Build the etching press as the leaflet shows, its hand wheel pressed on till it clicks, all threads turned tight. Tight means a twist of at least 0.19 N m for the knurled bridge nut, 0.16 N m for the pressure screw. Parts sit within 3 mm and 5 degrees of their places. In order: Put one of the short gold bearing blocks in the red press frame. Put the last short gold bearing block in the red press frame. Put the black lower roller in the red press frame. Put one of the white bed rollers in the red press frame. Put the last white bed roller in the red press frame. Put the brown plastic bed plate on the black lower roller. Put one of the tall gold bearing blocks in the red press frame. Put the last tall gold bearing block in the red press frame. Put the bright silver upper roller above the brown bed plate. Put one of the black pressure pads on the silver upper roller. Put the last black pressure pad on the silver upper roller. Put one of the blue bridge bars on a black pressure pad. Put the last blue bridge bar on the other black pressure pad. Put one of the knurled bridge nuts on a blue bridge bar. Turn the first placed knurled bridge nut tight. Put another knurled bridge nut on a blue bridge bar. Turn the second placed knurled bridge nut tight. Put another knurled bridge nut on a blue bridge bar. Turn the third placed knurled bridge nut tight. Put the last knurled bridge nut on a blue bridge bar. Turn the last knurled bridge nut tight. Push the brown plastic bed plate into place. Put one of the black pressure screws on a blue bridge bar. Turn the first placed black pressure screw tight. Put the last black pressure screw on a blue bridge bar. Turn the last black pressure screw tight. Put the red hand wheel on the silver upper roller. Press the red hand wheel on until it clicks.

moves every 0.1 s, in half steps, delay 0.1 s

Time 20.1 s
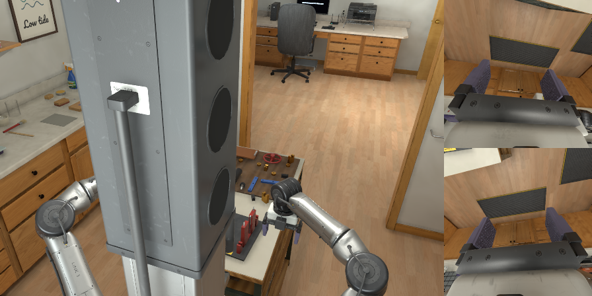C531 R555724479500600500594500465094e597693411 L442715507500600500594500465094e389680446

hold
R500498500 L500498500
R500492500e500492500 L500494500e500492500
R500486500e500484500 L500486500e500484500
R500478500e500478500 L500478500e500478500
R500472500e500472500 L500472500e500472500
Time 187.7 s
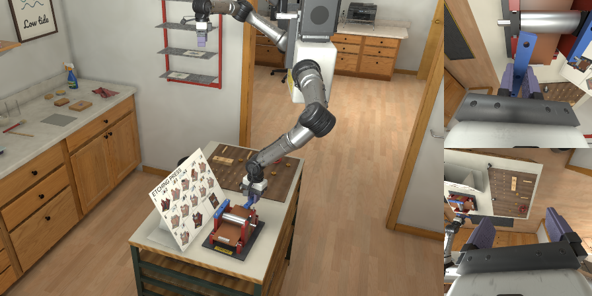C531 R478631730500600500505500600094e530600792 L540759568500600500417500555019e590651551

L475520434500476500500
L487528466498486499500
L496526488
L500518500
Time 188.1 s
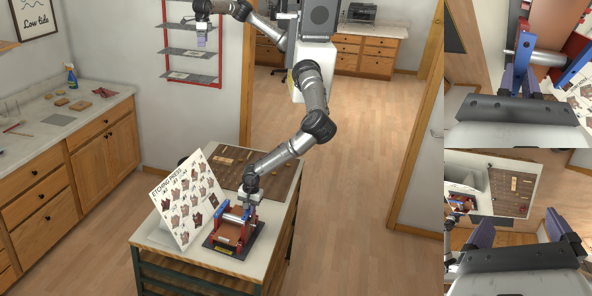C531 R478631730500600500505500600094e530600792 L535763557500600500409500542019e593658551

hold
hold
hold
L500504500
L500510500
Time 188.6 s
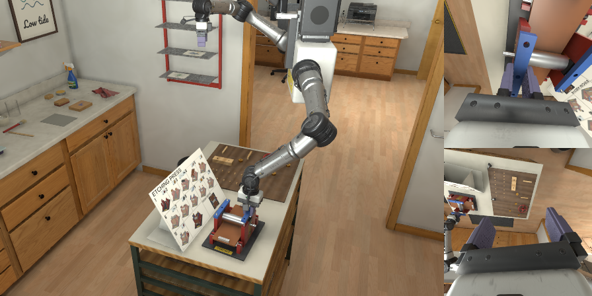C531 R479631730500600500505500600094e530600792 L535764557500600500409500542019e594661552

L500512500
L500512500
hold
hold
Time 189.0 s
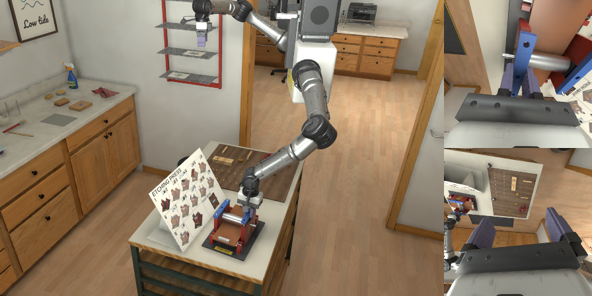C531 R478631730500600500505500600094e530600792 L535767557500600500409500542019e594664552

hold
L500508500
L500516500
L500520500
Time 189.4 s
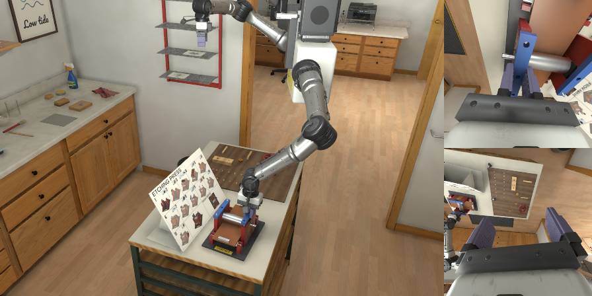C531 R478631730500600500505500600094e530600792 L535768556500600500409500542019e595665552

L500516500
L500510500
hold
hold
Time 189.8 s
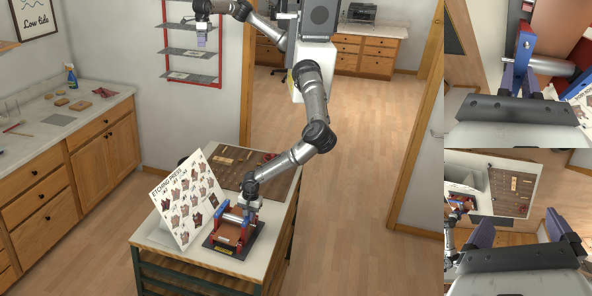C531 R479631730500600500505500600094e530600792 L535771556500600500409500542019e595670553

hold
L500500500500500500511
hold
hold
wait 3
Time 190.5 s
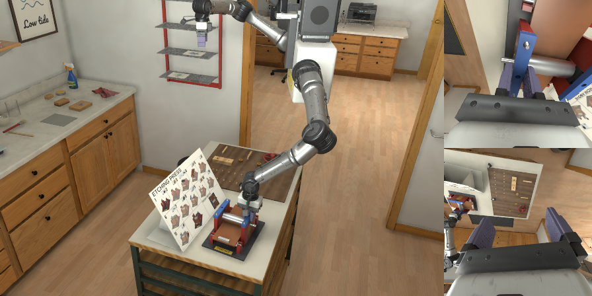C531 R479631730500600500505500600094e530600792 L535771556500600500409500542028e595670553

hold
hold
L501480504
L504462512500498500515
L514456543500494500500
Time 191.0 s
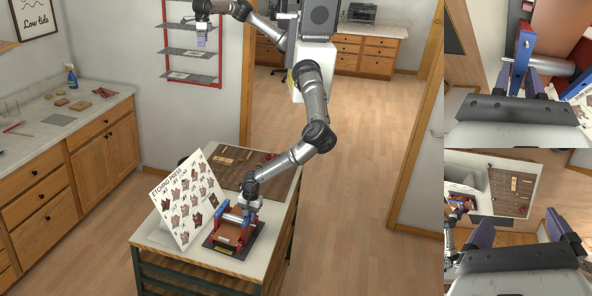C531 R479631731500600500505500600094e530600792 L535770557500600500409500542030e595668553

L529468580503488499500
L537482605503486499500
L538492609500486500500
L539498612500484500500
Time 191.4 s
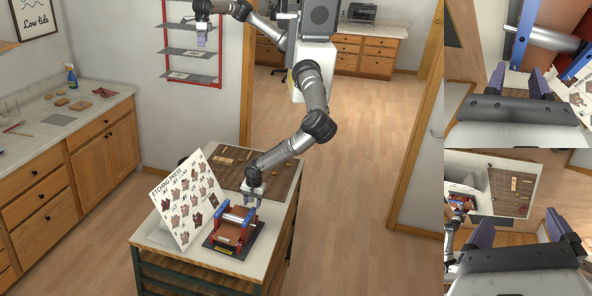C531 R478631730500600500505500600094e530600792 L540763571500600500406500535045e593657551

L539502610502484501500
L538504607502484501500
L538506609501484498500
L536510608501484498500
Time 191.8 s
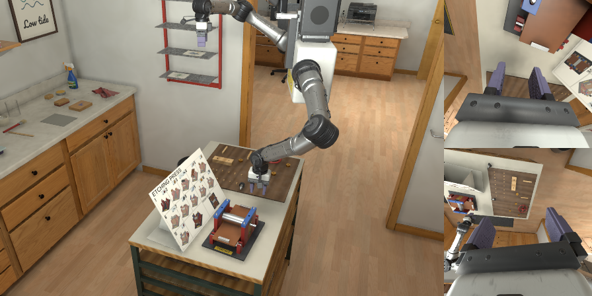C531 R478631730500600500505500600094e530600792 L548763594500600500403500525045e596665552

L536514608502486501500
L536518606500486500500
L536520606500486500500
L536526606500484500500
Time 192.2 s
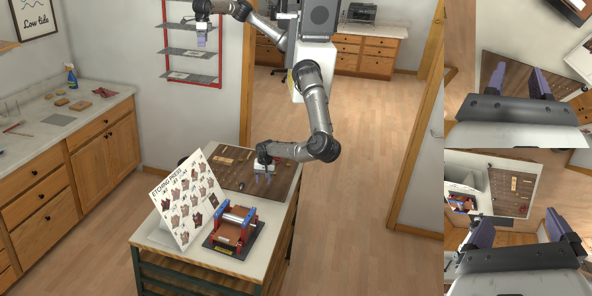C531 R479631730500600500505500600094e530600792 L556765617500600500401500514045e603687559

L537528605500484500500
L536532606500486500500e527596578
L535534604500486500500e524586581
L536538602500486500500e527580586
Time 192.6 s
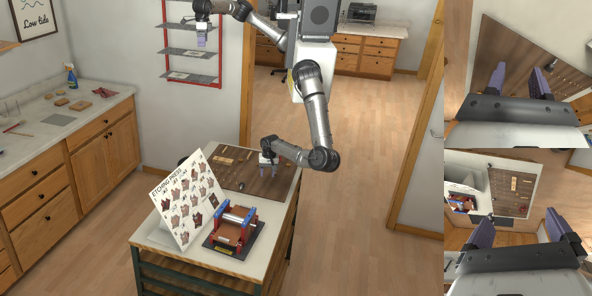C531 R479631731500600500505500600094e530600792 L564771640500600500400500503045e610709575

L536540602500486500500e529572591
L536540602502486501500e528562593
L535542599502486501500e542554602
L534546595500486500500e558548612
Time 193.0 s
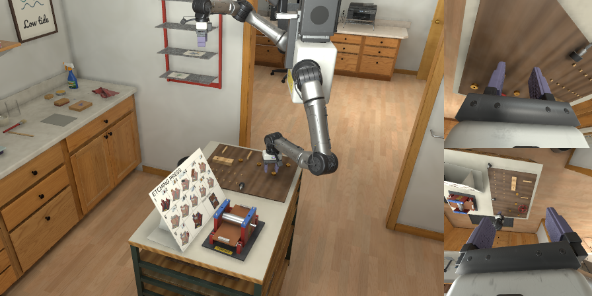C531 R478631731500600500505500600094e530600792 L571780662500600500400500492045e616724594

L532550590500488500500e566536617
L522548563500492500500e546520584
L513540534500496500500
L505524510500498500500
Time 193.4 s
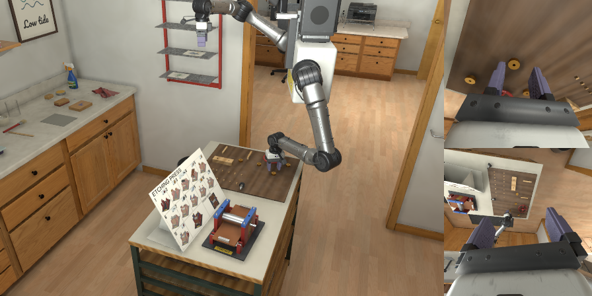C531 R479631731500600500505500600094e530600792 L578790680500600500401500484045e627732616

hold
L500500500
hold
L500502500
L500512500
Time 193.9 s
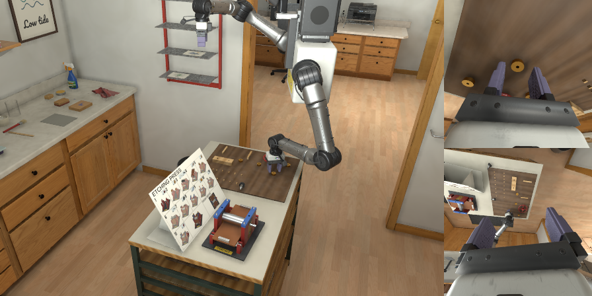C531 R479631730500600500505500600094e530600792 L578793681500600500401500483045e628733618

L500524500
L500530500
L500528500
L500518500
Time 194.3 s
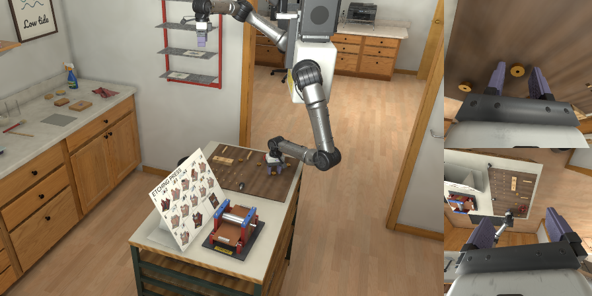C531 R478631730500600500505500600094e530600792 L578797681500600500401500483045e627733619

hold
hold
L500498500500500500460
L500500500500500500460
L500500500500500500460
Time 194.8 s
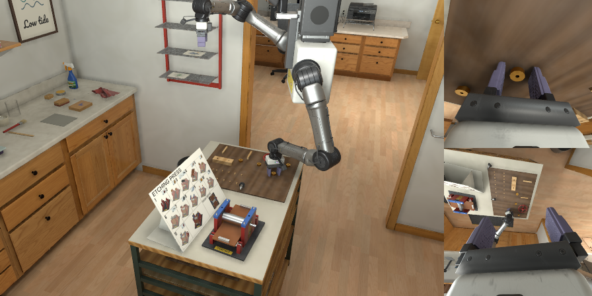C531 R479631730500600500505500600094e530600792 L578800681500600500401500483045e627733619

hold
hold
L502500501500500500460
L502500501500500500467
hold
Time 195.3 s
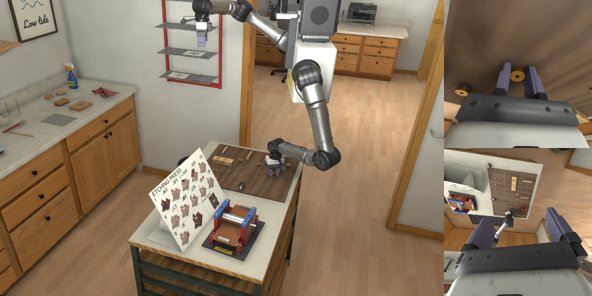C531 R478631730500600500505500600094e530600792 L578800681500600500401500483025e627733619

hold
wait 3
L498482499500498500500e498498493
L494462492500496500500e500496487
L476450466500488500500e515492488
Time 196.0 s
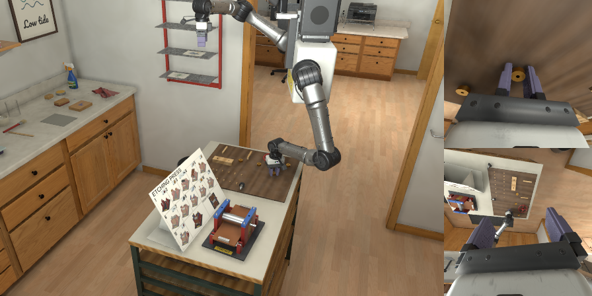C531 R479631731500600500505500600094e530600792 L578798681500600500402500482024e627733619

L460448439500480500500e524488487
L448454420500472500500
L444464414498470499500
L440470413498470499500e500494483
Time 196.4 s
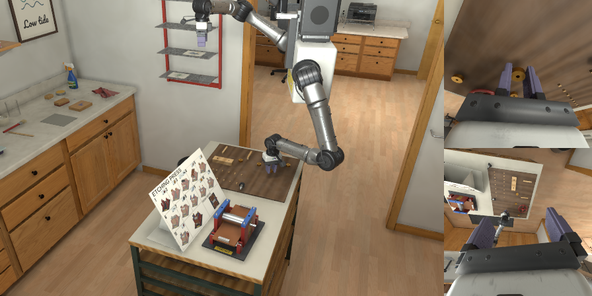C531 R479631731500600500505500600094e530600792 L571788670500600501405500469024e630731615

L440470413499470502500e503498497
L442470411499468502500e496500492
L442470411500468500500e483500483
L440470413500468500500e471500479
